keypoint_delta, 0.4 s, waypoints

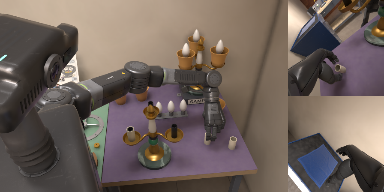R 309 301 -105, 0 100 0, 93 0 37, 96, tips 15 -12 123, 21 106 124, 4 106 125, -13 107 122, -28 104 102. L 206 750 670, 0 100 0, -2 0 100, 40, tips 15 -19 124, 24 -74 125, 6 -74 126, -10 -40 66, -21 -39 59. Base. Camera 811, -5 62 78, 100 8 0

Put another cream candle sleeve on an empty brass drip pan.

R500500500 L500513499501499496501499504t500500500i500500500m500500500r500500500l500500500 B500500500
